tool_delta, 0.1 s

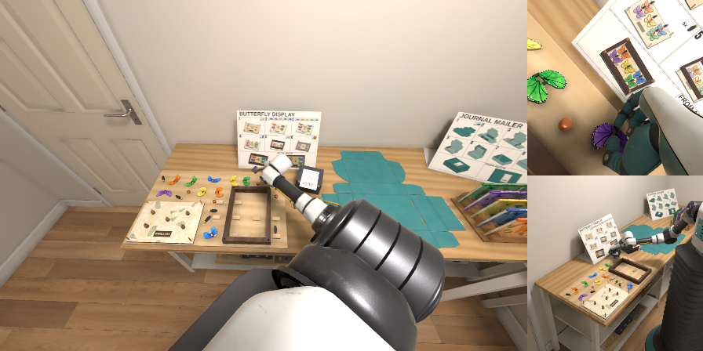R 28 714 611, 0 100 0, -25 0 97, 5, tips 18 33 106, 18 62 108, 6 43 66, -10 40 60, -21 40 54. Base. Head -46 49. Camera 739, 0 75 66, 100 0 0

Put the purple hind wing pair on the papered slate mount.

R500500478500500499495t500503499i500497499m500501499r500501498l500501499 B500500500
